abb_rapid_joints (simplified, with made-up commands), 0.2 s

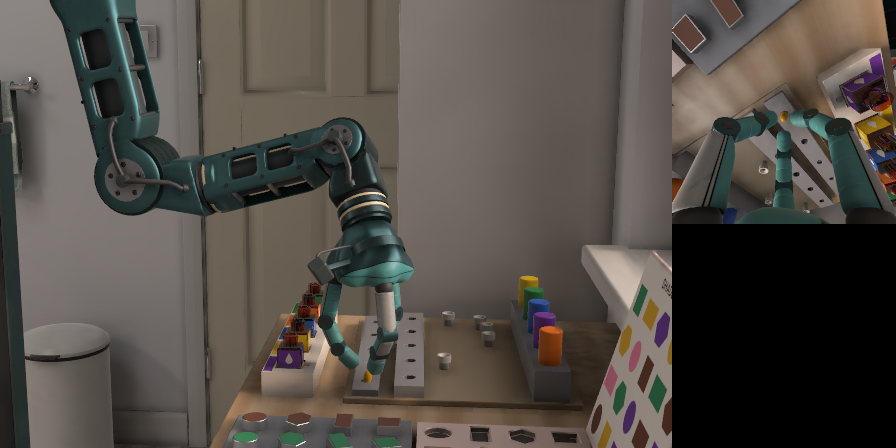R joints 8 5 101 -32 -82 -127, 431 -110 46, -1 0 -100, -45 90 0, 20, tips 0 -18 153, 16 9 153, -16 9 153. Torso joints 704. Base. Camera 471 -1232 422, -7 98 -19, 100 7 0
MoveAbsJ [8.3,4.7,100.8,-32.2,-81.7,-127.0], v10, fine, tool0;
g_MoveTo 19.6;
Set_thumb [0.0,-18.2,152.8];
Set_index [15.6,9.0,152.8];
Set_middle [-15.7,9.1,152.9];
Set_torso [703.6];
Set_base [0.0,0.0,0.0];

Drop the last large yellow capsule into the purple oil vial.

MoveAbsJ [8.3,4.4,98.3,-32.4,-79.3,-125.5], v80, fine, tool0;
g_MoveTo 19.7;
Set_index [15.5,9.3,152.7];
Set_middle [-15.8,8.7,152.9];
Set_base [-0.2,0.0,0.0];
